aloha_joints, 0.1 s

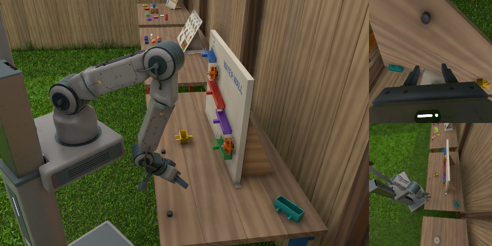R joints 64 58 -3 141 -36 -55 -36, 291 -294 108, 58 -22 -78, 5 97 -23, 56. Torso joints 606. Base. Camera -401 -986 967, 61 60 -52, 71 -71 2
[1.118, 1.013, -0.059, 2.459, -0.632, -0.958, -0.627, 0.51, 0.606, 0.000, 0.000, 0.000]

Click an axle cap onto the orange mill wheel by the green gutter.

[1.290, 1.060, -0.060, 2.441, -0.720, -0.925, -0.473, 0.51, 0.606, 0.000, 0.000, 0.000]
